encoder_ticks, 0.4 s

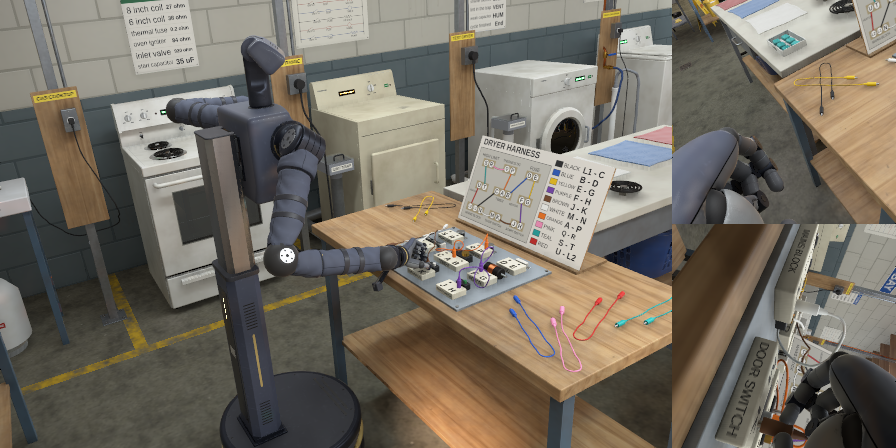R joints -39 28 17 112 103 -24 -147, 395 -368 41, 85 -29 -45, 35 94 6, 0, tips 17 35 106, 19 55 108, 7 45 62, -11 43 55, -22 42 51. L joints 80 121 -84 123 119 -51 -12, 318 433 271, -6 -33 -94, -99 17 0, 13, tips 17 -27 106, 18 -67 108, 6 -44 74, -10 -40 66, -21 -39 60. Torso joints 817. Base. Camera -594 -1679 865, 42 82 -38, 87 -49 -8
1599,2367,2240,3327,3222,1772,376,0,17,35,106,19,55,108,7,45,62,-11,43,55,-22,42,51,2953,3422,1090,3443,3407,1468,1914,13,17,-27,106,18,-67,108,6,-44,74,-10,-40,66,-21,-39,60,817,0,0,2048

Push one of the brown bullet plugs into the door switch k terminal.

1611,2353,2237,3305,3232,1757,352,0,21,58,91,24,34,92,7,45,62,-11,43,55,-22,42,50,2952,3419,1094,3444,3404,1467,1920,13,17,-27,106,18,-67,108,6,-44,74,-10,-40,65,-21,-39,59,816,0,0,2048
